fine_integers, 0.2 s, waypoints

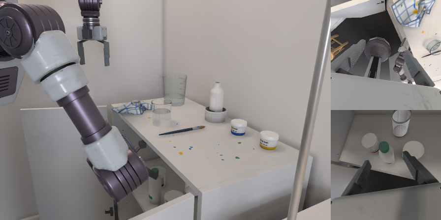R 482 -281 616, 67 -26 -69, -37 -93 0, 86. L 556 -32 1032, 0 0 -100, 0 -100 0, 104. Camera -360 -640 1176, 90 30 -31, 32 -95 0
48155,-28144,61633,27150,-5148,11571,8626,55599,-3201,103235,-31404,3,13,10400

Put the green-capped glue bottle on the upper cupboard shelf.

45763,-26856,65507,26320,-6926,11198,8626,55629,-3197,103190,-31414,2,-8,10400
